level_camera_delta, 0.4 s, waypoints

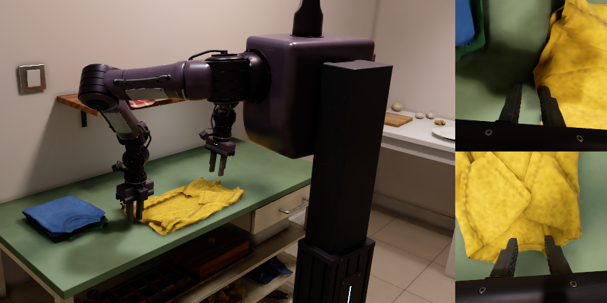R -15 630 1585, -11 99 -4, -73 -5 68, 36. L -266 688 1305, -5 100 5, 68 0 73, 24. Base. Camera 1492, 1 33 94, 100 -4 0

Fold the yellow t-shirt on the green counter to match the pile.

R500500500 L493487499500491499504 B500500500
